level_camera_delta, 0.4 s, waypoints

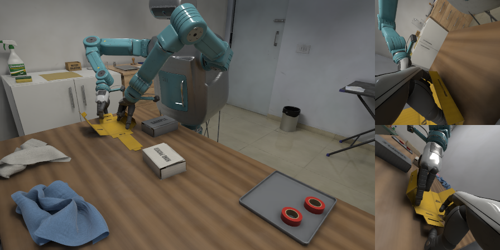R -364 401 938, 3 95 -31, 10 -31 -95, 30, tips 16 16 107, 16 78 108, 7 44 74. L -269 394 900, -24 95 -18, 60 0 -80, 60, tips 13 5 124, 14 -98 126, 6 -44 73. Base. Camera 408, 1 40 91, 100 -3 0

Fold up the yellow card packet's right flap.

R505496490500502500499t501500501i500501500m500500500 L500507499501501500497t503497500i501501500m500500501 B500500500
